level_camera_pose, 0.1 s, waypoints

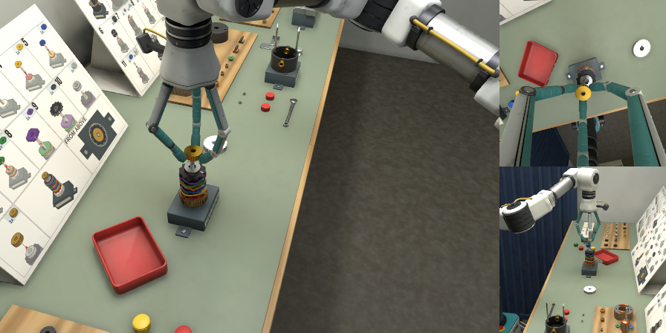R -65 489 548, 0 100 0, 88 0 47, 23, tips 0 -18 198, 16 10 199, -15 9 199. Base. Camera 643, 4 68 73, 100 -5 0
R484622387500600500588500547023t500500500i500500500m500500500 B500500500

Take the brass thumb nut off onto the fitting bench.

R489622375500600500592500540009t500521492i471481486m528484487 B500501500
